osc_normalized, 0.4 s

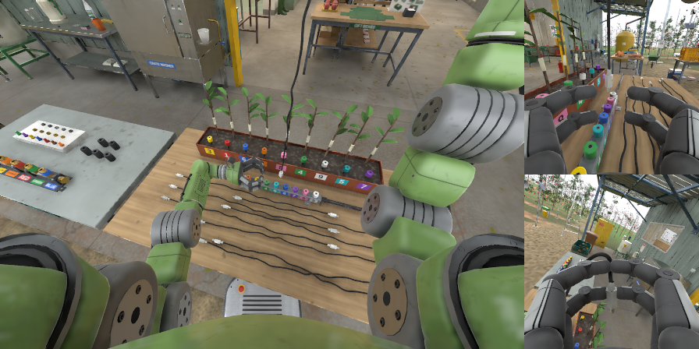R 548 -115 1630, 36 93 0, 84 -33 43, 0, tips 18 -7 131, 18 6 131, -18 11 128, -18 -12 128. L 504 -10 961, -8 -100 0, -100 8 0, 34, tips 18 25 130, 18 -25 131, -18 -25 131, -18 25 131. Base. Head 0 55. Camera 107 -1 1533, 57 0 -82, 0 -100 0

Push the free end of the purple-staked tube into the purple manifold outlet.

[0.000, 0.000, 0.000, 0.000, 0.000, 0.000, 1.00, 0.000, 0.000, 0.000, 0.000, 0.000, 0.000, 0.000, 0.000, 0.000, 0.000, 0.000, 0.000, 0.000, 0.000, 0.000, 0.000, 0.000, 0.000, 0.46, 0.000, 0.000, 0.000, 0.000, 0.000, 0.000, 0.000, 0.000, 0.000, 0.000, 0.000, 0.000, 0.000, 0.000, 0.000, 0.000, 0.000]
